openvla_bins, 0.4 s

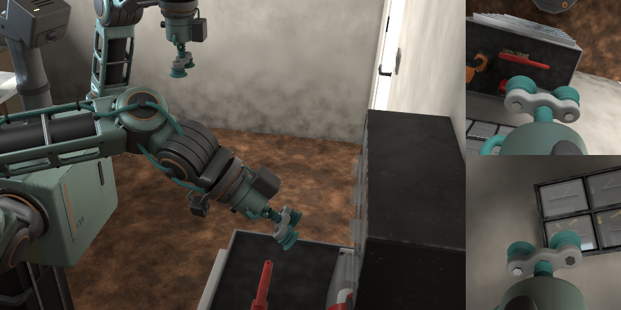R 87 109 701, 79 60 13, 22 -46 86, 40. L -95 -161 921, 1 85 52, 23 -51 83, 40. Camera 511, -1 -85 -52

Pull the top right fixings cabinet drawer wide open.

142 127 148 119 155 78 255 128 128 128 128 128 128 255
